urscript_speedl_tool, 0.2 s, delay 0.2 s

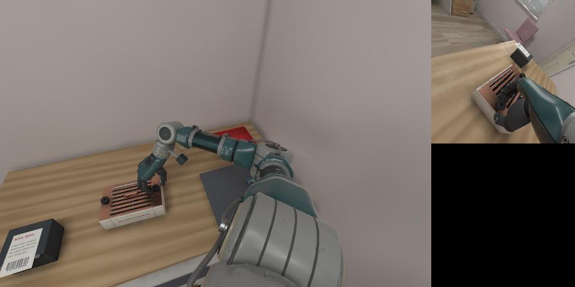R -215 611 410, 2 100 0, -82 2 -57, 32, tips 16 24 124, 24 71 126, 6 70 125, -9 40 59, -22 40 54. Base. Head -64 44. Camera 693, 0 69 72, 100 0 0

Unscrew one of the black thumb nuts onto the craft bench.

speedl(in_tool([-0.001, -0.001, 0.003, -0.02, 0.03, 1.87]), a=5)
rq_move(166)
set_thumb([0.000, 0.000, 0.000])
set_index([0.000, 0.000, 0.000])
set_middle([0.000, 0.000, 0.000])
set_ring([0.001, 0.005, 0.019])
set_little([0.002, -0.003, 0.006])
set_base([0.000, 0.000, 0.00])
set_head([0.00, 0.00])
